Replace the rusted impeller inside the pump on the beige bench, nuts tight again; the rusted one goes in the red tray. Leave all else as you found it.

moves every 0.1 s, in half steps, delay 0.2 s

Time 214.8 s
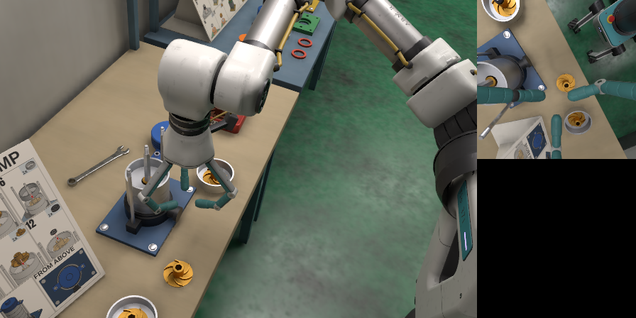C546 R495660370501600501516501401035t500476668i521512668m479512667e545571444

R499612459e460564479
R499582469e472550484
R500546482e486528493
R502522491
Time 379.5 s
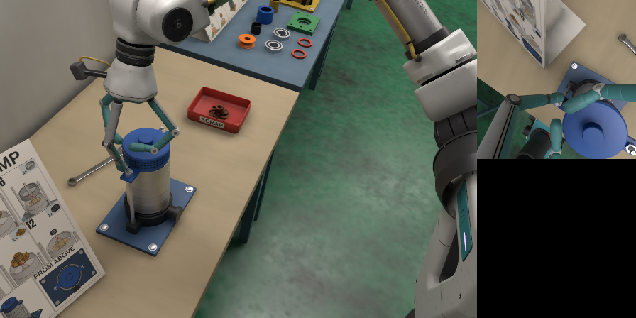C546 R465645384489595471534531589014t500508696i514508646m486508646e555554442

R539502509500372500500e458560498
R522510534500376500500e454558488
R507514531500410500500e460548487
R498514517e472530488
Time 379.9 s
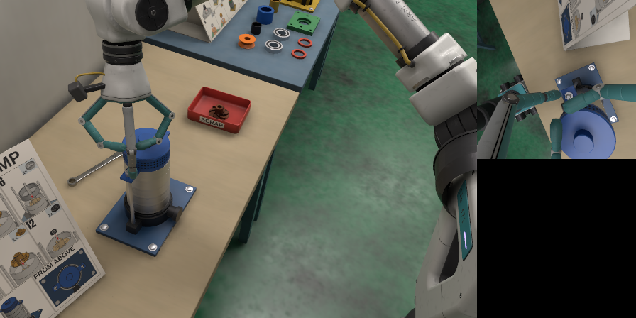C546 R472645382510595471469531590009t500501699i514508646m486508646e548562442

R491508504
R485502497500498500500
R486500495500518500500
R492500494500540500500
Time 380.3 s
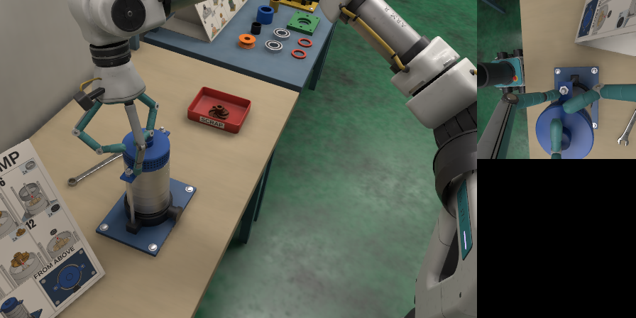C546 R472647386518595475444531577009t500501699i514508646m486508646e543567440

R496498493500556500500t500501500
R496498493500564500500e530482522
R494498493500566502500t500504499e534476521
R495498495500566502500t500505498e535472518
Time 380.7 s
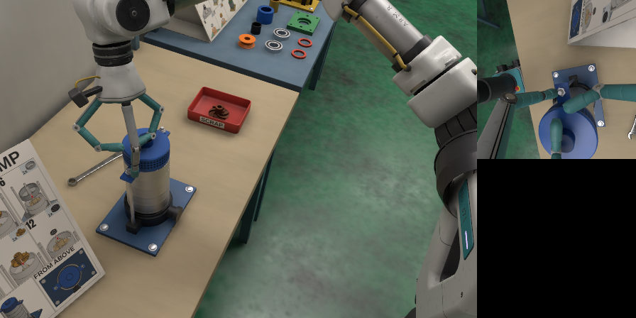C546 R471647385512595471465531588011t500496701i514508646m486508646e546566441

R496496499500568502500t500507498
R494496501500568500500
R497498503500568500500t500509497
R497498505500568500500
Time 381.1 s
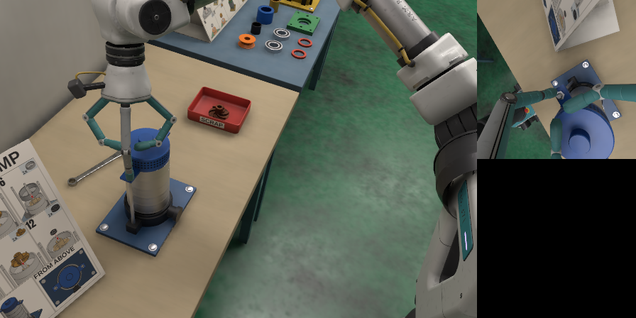C546 R469647384502595469495531595012t500495701i514508646m486508646e550562443

R499498506500566502500t500510496e533462502
R500496508500564502500t500511496
R489490507500546500500t500512495
R480484501500520500500t500512495
